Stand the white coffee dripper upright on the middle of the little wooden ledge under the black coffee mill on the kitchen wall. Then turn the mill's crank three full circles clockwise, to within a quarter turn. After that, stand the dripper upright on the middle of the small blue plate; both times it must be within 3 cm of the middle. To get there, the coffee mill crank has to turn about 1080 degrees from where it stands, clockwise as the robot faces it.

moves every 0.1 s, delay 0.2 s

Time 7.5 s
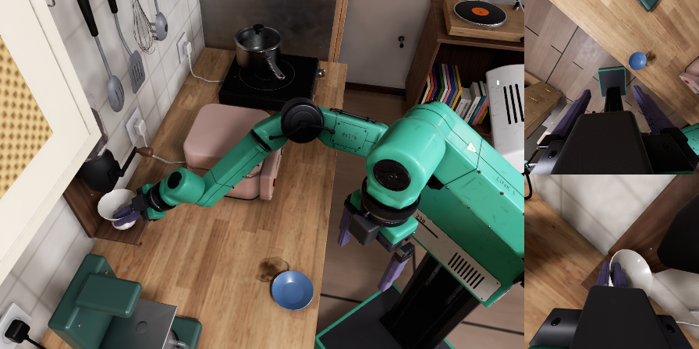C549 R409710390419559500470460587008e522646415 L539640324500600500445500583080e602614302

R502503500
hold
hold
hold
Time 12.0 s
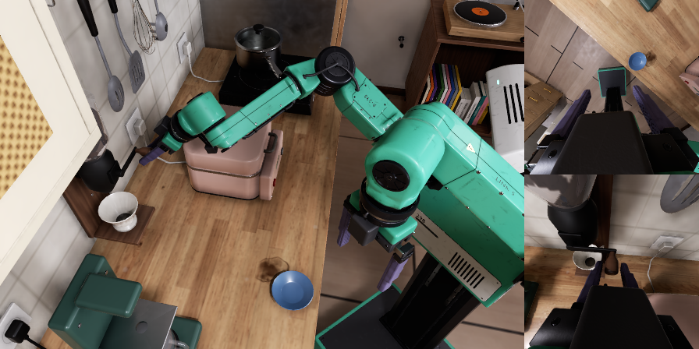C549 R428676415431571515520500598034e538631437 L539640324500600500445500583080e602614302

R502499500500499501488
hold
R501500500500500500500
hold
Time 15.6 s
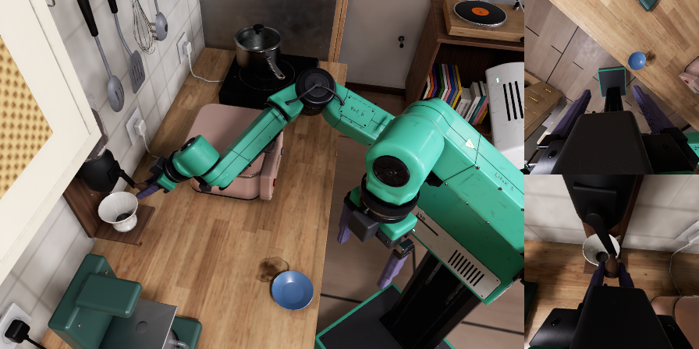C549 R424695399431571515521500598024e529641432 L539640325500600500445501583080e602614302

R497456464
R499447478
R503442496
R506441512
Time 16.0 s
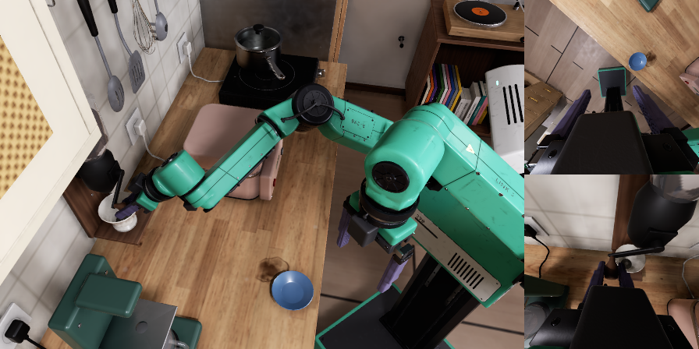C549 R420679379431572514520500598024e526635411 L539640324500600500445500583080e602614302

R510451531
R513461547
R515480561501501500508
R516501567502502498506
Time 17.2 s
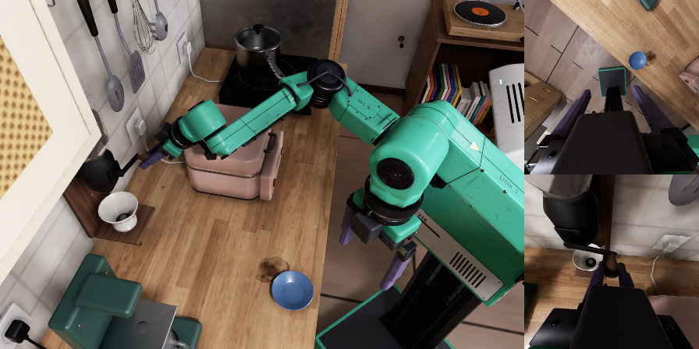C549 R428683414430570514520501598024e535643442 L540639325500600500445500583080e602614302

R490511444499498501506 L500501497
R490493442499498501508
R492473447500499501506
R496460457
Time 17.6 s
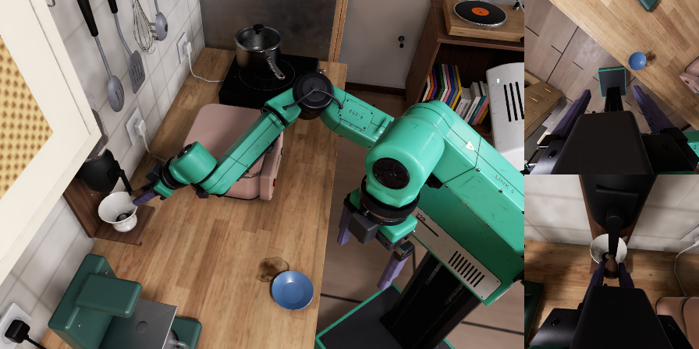C549 R422694392431571514520500598024e526640423 L539640324500600500445500583080e602614302

R499448472500499501508
R503442489
R506442508500500501506
R509447524
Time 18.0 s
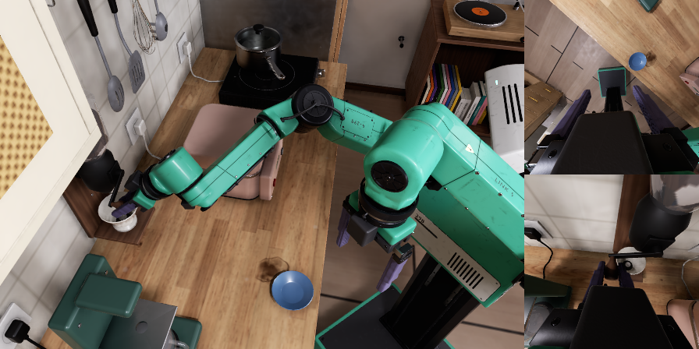C549 R420675379431571514519500598024e526634411 L539640324500600500445500583080e602614302

R512459542
R515474556501501500508
R516495567502502499507 L504498506
R515516567
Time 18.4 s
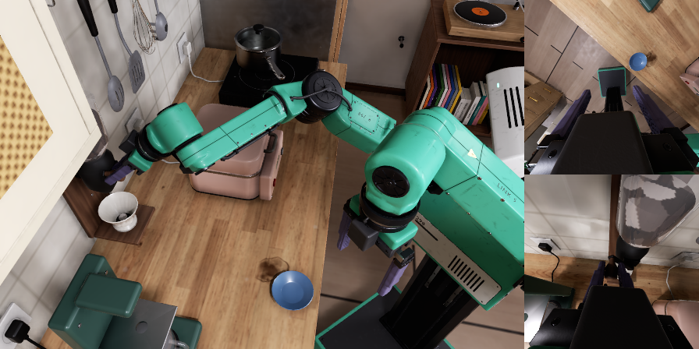C549 R423656390429569512518502598023e531630421 L539640323500600500445500583080e602614302

R510535553
R506543536
R504541519
R502534509
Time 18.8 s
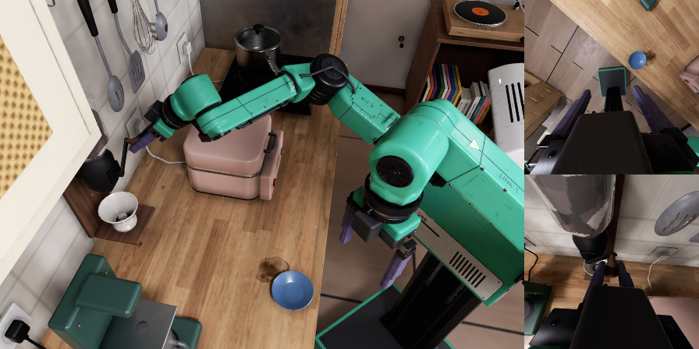C549 R428666413430570513519501598024e535638439 L540639325500600500445500583080e602614302

R501521504
R501510502500500499500
hold
hold
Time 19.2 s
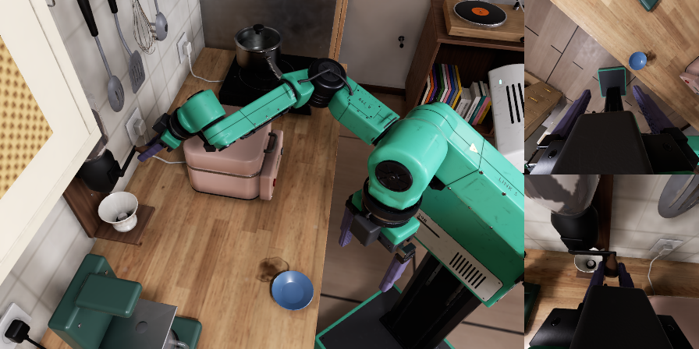C549 R428674415430570514520501598024e536642442 L540640324500600500445500583080e602614302

R501503501501500499527
hold
hold
R502500500
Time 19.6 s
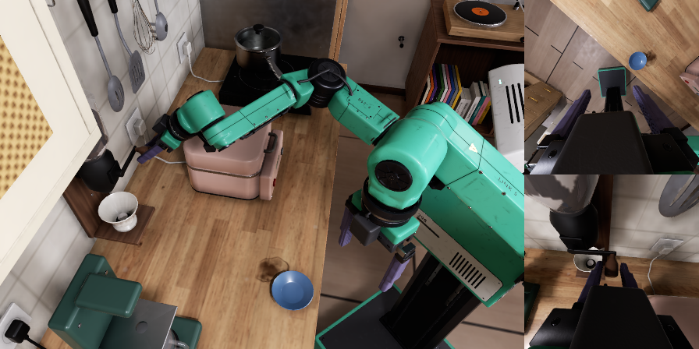C549 R428675415431571514520500598047e536642442 L540640324500600500445500583080e602614302

R504499499
R510499498
R516501497
R523506493501498500500
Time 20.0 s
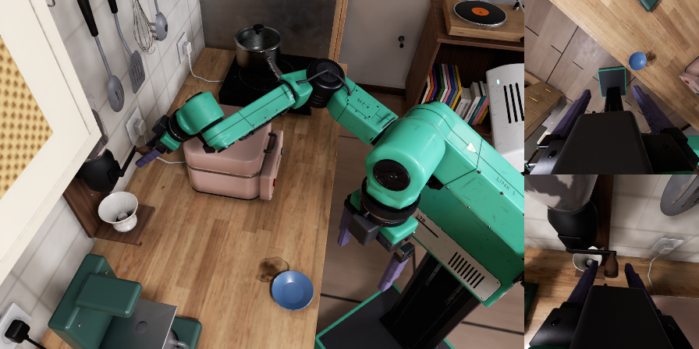C549 R429676415431571514520500598050e536642442 L539640324500600500445500583080e602614302

R527511488503495501503
R517516482507491502500
R502519478510488502495
R491519476511487503500
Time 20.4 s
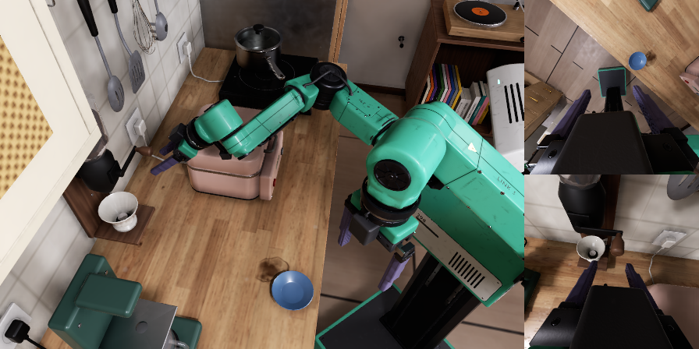C549 R438680410428569512512495599053e539649449 L540639324500600500445500583080e602614302

R485518477510486503493
R483518478510485503500
R484517479510485503500
R484517480510485503500
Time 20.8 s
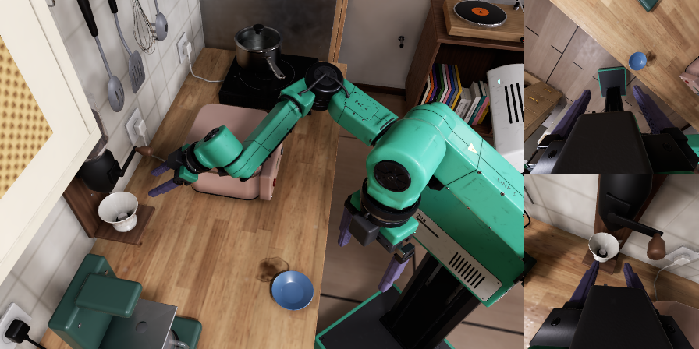C549 R432688401424565509495481598046e536646445 L539640324500600500445500583080e602614302

R482518480510486504500
R481521482509488503500
R481523485507490502503
R485519491504494502500
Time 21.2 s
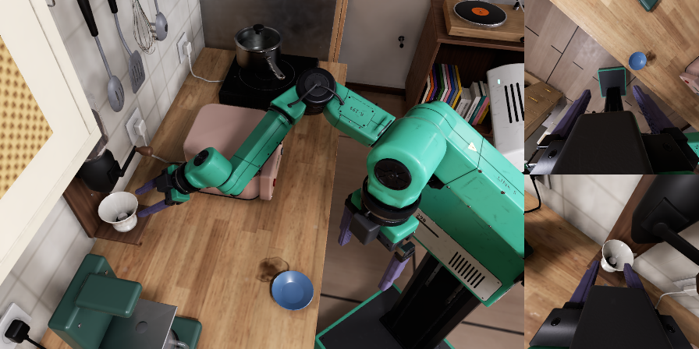C549 R424697393420560503476465591046e531643436 L540640324500600500445500583080e602614302

R491512496
R497505499499499501496
hold
hold
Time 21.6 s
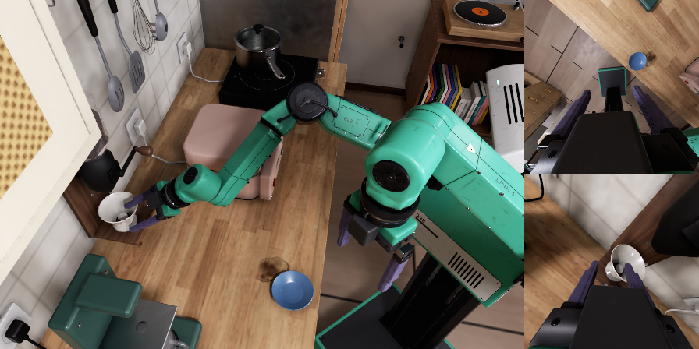C549 R418705389419559500470460587049e526645428 L539640324500600500445500583080e602614302

R501498500500500500500
hold
hold
hold
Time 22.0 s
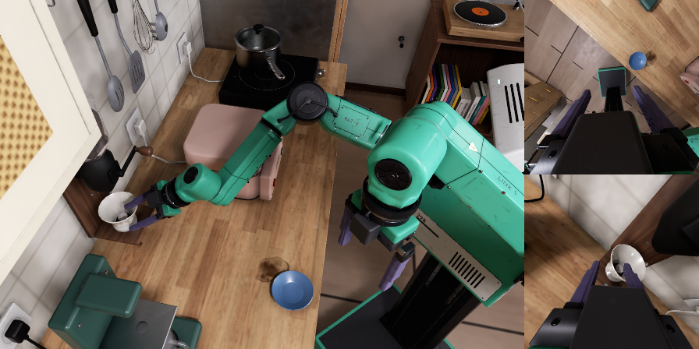C549 R418705389419559499470460587045e526646428 L540640324500600500445500583080e602614302

hold
R498501500500500500495
R492505500500500500487
R487510499
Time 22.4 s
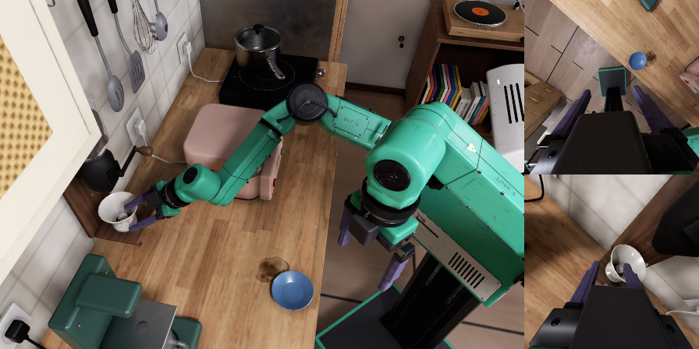C549 R417706390419559499470460587045e526646427 L539640324500600500445500583080e602614302

R484512499500500501496
R486510499e492508478
R490506499
hold
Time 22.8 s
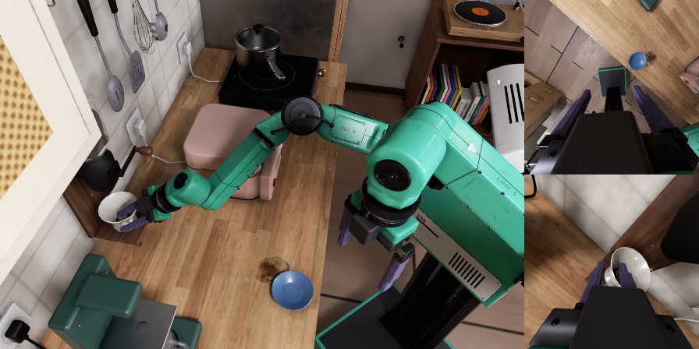C549 R411710389419559500470460587028e523649422 L539640324500600500445500583080e602614302

hold
R502498501
R501499500500500500472
hold
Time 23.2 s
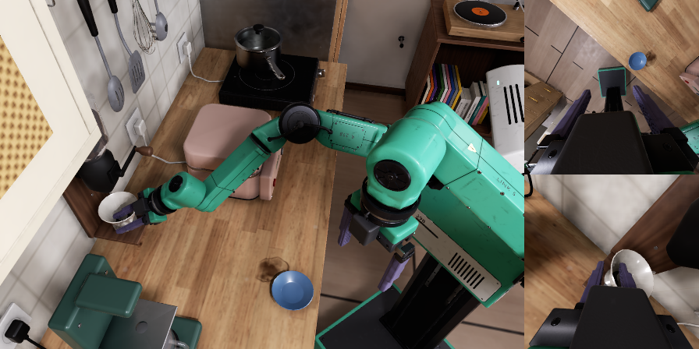C549 R409711389419559499470460587028e522650417 L539640324500600500445500583080e602614302

R502499500
hold
R503498500
R504493499
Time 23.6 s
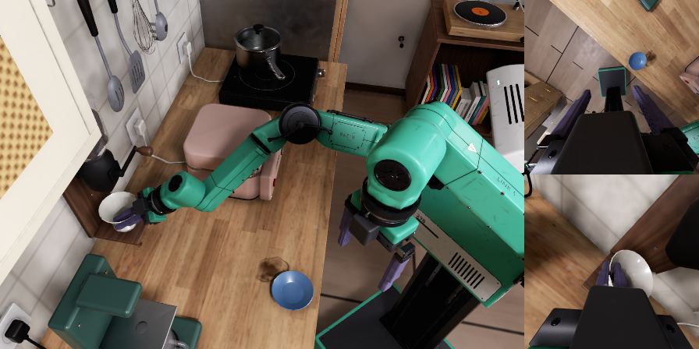C549 R408711389419559499470460587008e522650417 L539640324500600500445500583080e602614302

R507487499
R519486497501498500500
R534489493501495500500
R546492490500493501500
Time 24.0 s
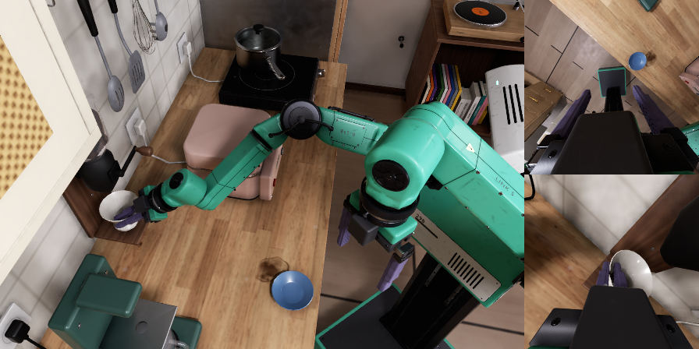C549 R410709389419559499470460587008e522648419 L539640324500600500445500583080e602614302

R552495488500491500500
R553497484500488500500
R551498481500485500500
R547498480500483500500
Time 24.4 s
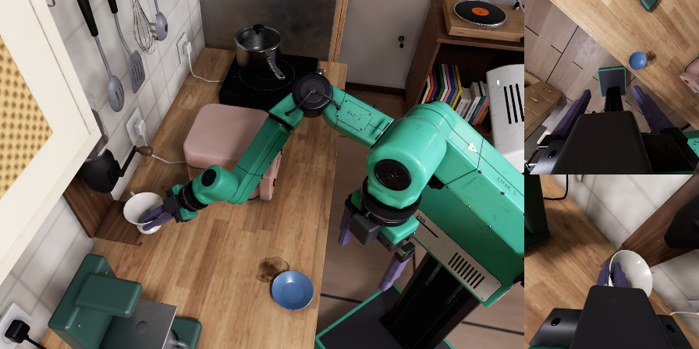C549 R430706384420559490460460582008e530645435 L540639324500600500445500583080e602614302

R543498480500482500500
R540499480500481500500
R540499478500481500500e521564517
R541498477500481500500e520556508
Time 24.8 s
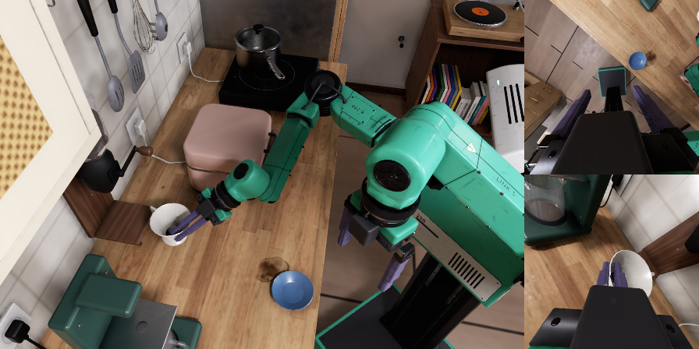C549 R450706376425559470441460570008e539655450 L539640324500600500445500583080e602614302

R540499482501481500500
R539498483500481501500
R539499485500481501500
R538499486500481500500
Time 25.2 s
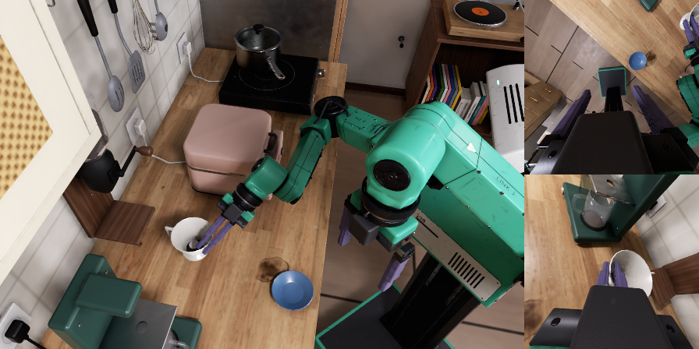C549 R469706366439559447421460547008e550682456 L539640324500600500445500583080e602614302

R537500488501481500500
R537500490501481500500
R537500492500482500500
R536501494500482500500
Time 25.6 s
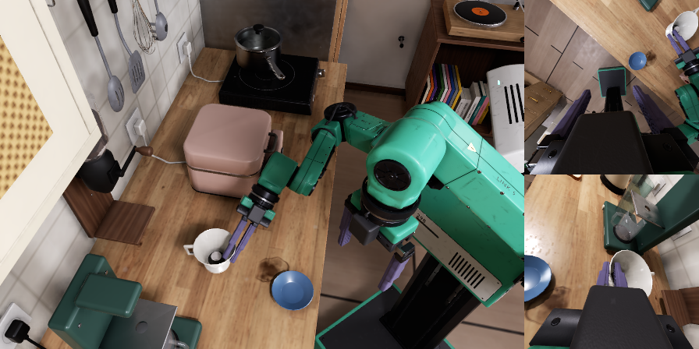C549 R484706360456559432411460523008e557686457 L539640324500600500445500583080e602614302

R536501496500481500500
R535502498500481500500
R533502501500481500500
R533503502500481500500
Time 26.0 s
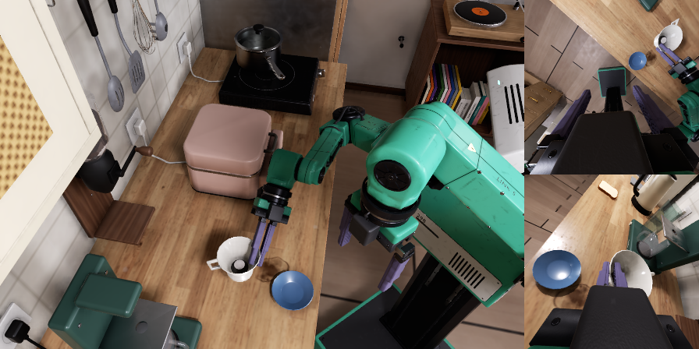C549 R499707359476559423408460498008e563689458 L539640324500600500445500583080e602614302

R534504502500481500500e506497503
R533506502500482500500e502475512
R532508501500483500500e497462515
R529510500501486500500e493458512
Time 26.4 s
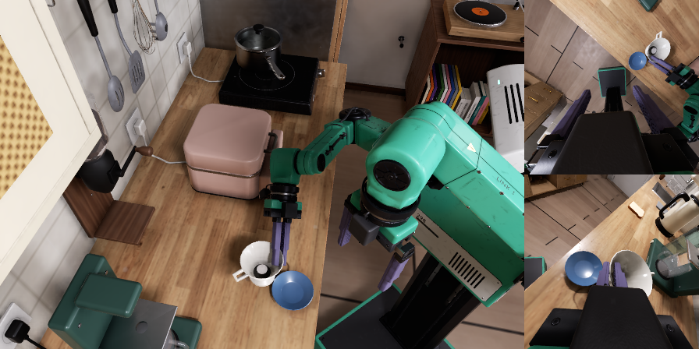C549 R512708359495558419412460476008e566690459 L539640324500600500445500583080e602614302

R525511498501489500500e492467506
R523512496500489500500e492484501
R519511497500491500500e495497499
R516510498500494500500
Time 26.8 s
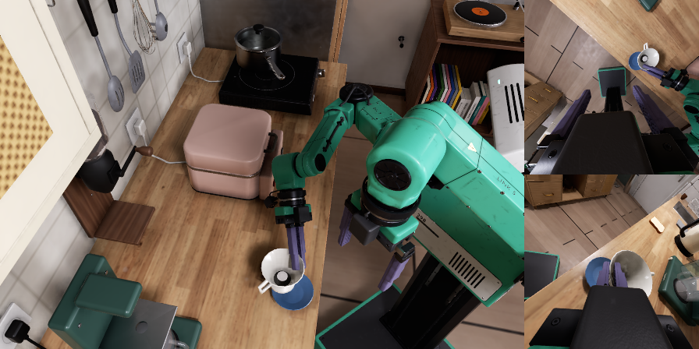C549 R523713359512559420418460458008e564674464 L539640324500600500445500583080e602614302

R511506499500496500500
hold
R502499500
hold
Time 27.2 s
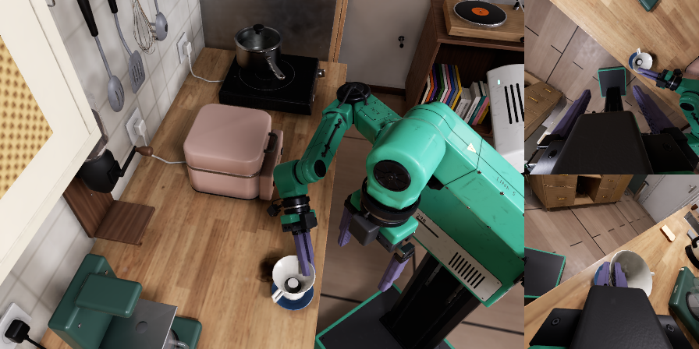C549 R529717358519559421422460451008e563674464 L539640324500600500445500583080e602614302

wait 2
R502504499
R503509499499500501500
R503511500
R504510500500501501524
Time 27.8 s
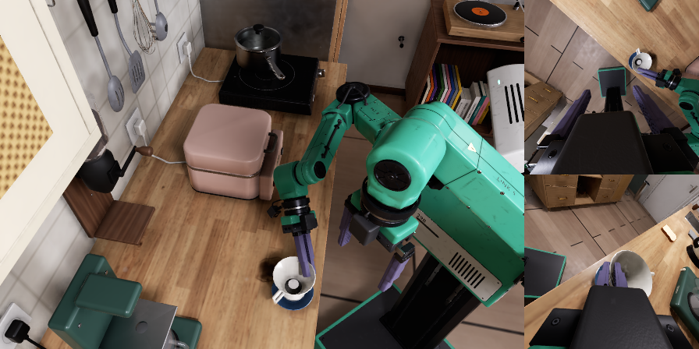C549 R529720358519558421422460452008e563674463 L539640324500600500445500583080e602614302

R503505500
hold
hold
R501499500501500500503
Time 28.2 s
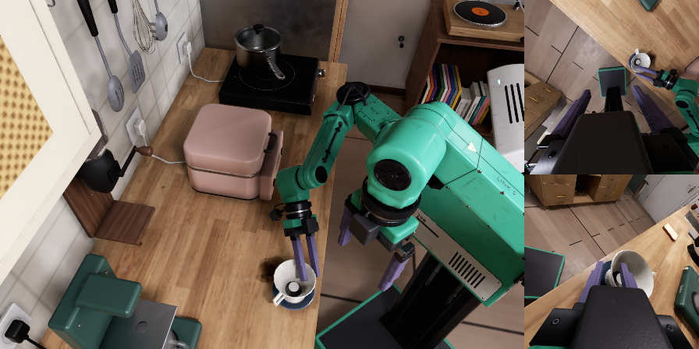C549 R530722358518558421422459452032e563674464 L540640324500600500445500583080e602614302

R500496505
R499489511500500500512
R495478514
R492469514500500500516e509514499
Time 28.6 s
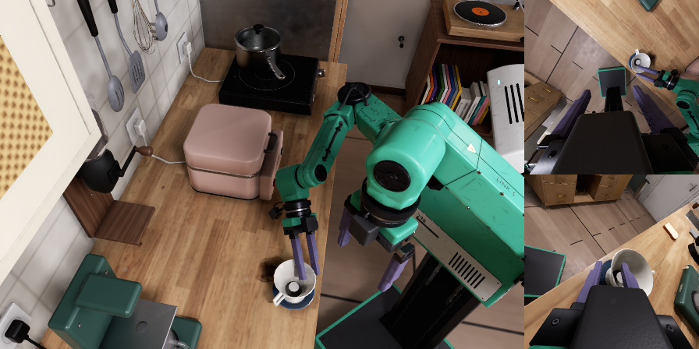C549 R529721360518559421422460452047e564674464 L539640324500600500445500583080e602614302

R487460508e497518494
R484453500500499500512e482514491
R484455497e475502492
R486461497500500500505
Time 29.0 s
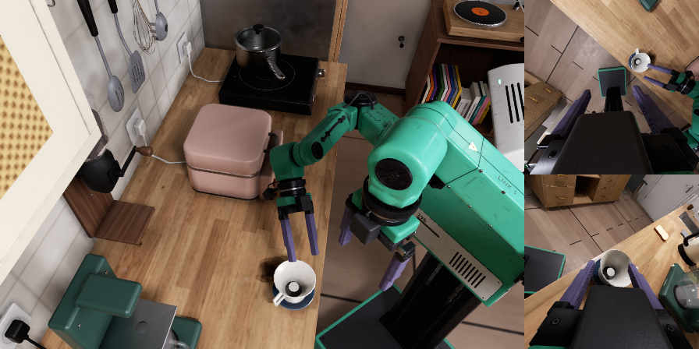C549 R524706364517559421422459453075e568680463 L540639324500600500445500583080e602614302

R490470498
R495479499
R499489499
hold
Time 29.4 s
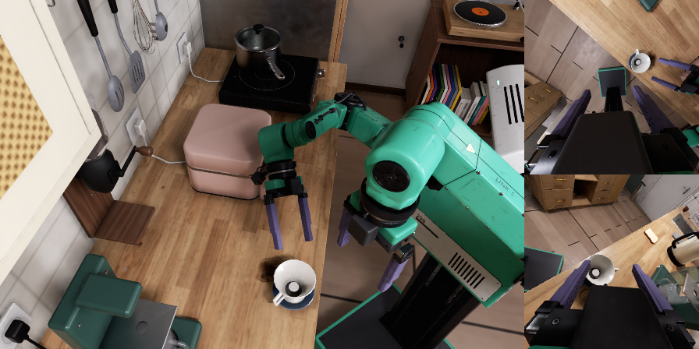C549 R518692364517559421422460452080e559679461 L539640324500600500445500583080e602614302

hold
hold
hold
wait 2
R501500499
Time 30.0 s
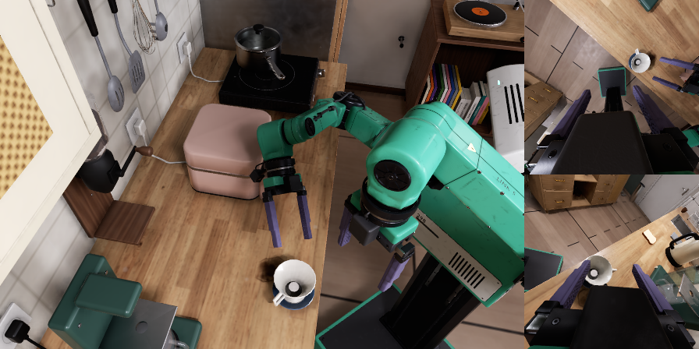C549 R518690363518559421422459452080e557678460 L539640324500600500445500583080e602614302

R501500499
hold
R502499500
hold
hold
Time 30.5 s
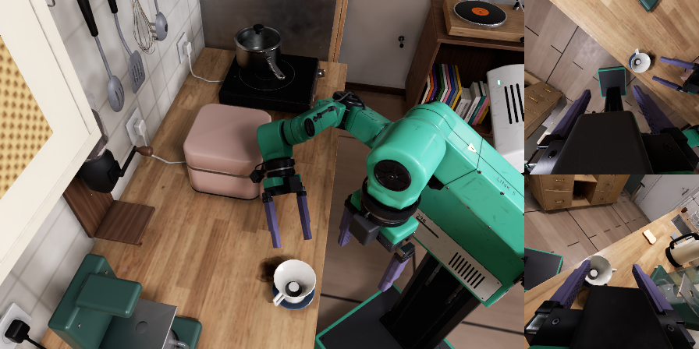C549 R518690363518559421422459452080e557678460 L539640324500600500445500583080e602614302

hold
hold
hold
hold
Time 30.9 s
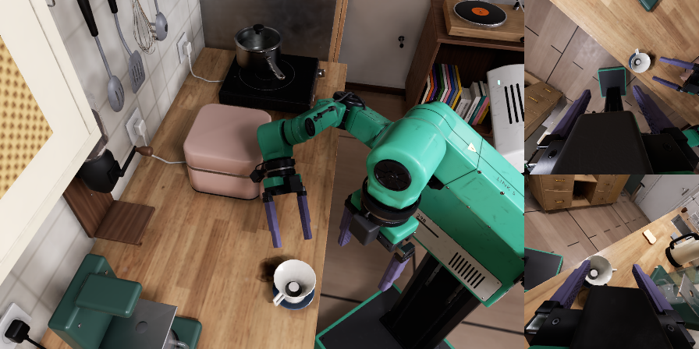C549 R518690363518559421422459452080e557678460 L539640324500600500445500583080e602614302

done
